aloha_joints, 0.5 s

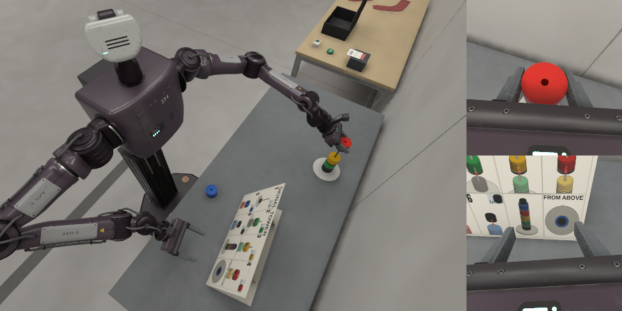R joints 93 92 -141 136 12 -30 -110, 436 -238 991, 78 24 -58, 29 -96 0, 85. L joints 60 56 -64 70 -28 -28 -89, 740 457 1036, 78 21 -59, 26 -96 0, 55. Torso joints 813. Base. Camera 635 -356 1937, -27 46 -85, 84 54 3
[1.048, 0.984, -1.116, 1.219, -0.481, -0.496, -1.550, 0.50, 1.628, 1.601, -2.462, 2.372, 0.211, -0.525, -1.923, 0.77, 0.813, 0.000, 0.000, 0.000]

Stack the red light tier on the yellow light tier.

[1.003, 0.955, -1.145, 1.171, -0.395, -0.470, -1.574, 0.45, 1.628, 1.601, -2.462, 2.372, 0.210, -0.526, -1.922, 0.77, 0.813, 0.000, 0.000, 0.000]
